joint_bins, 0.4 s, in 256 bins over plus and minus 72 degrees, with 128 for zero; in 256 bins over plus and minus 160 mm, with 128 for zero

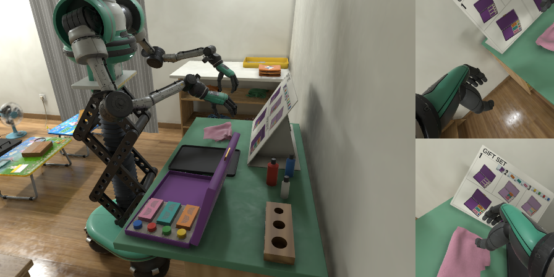R joints 20 24 -49 104 -12 -61 67, 502 -37 902, 30 16 -94, 95 -9 28, 50, tips 15 14 125, 21 80 125, 4 79 125, -12 80 122, -28 82 109. L joints 16 39 -17 101 41 -66 0, 506 256 925, -1 1 -100, -94 34 2, 51, tips 14 -13 124, 21 -79 126, 4 -79 125, -12 -80 121, -27 -82 109. Torso joints 368. Base. Camera 499 -1200 1358, -6 89 -45, 100 6 -2

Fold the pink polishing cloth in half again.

125 128 131 131 145 111 104 135 128 128 128 128 128 128 128 128 128 128 128 128 128 128 128 128 128 128 128 128 128 128 136 128 128 128 128 128 128 128 128 128 128 128 128 128 128 128 128 128 128 128
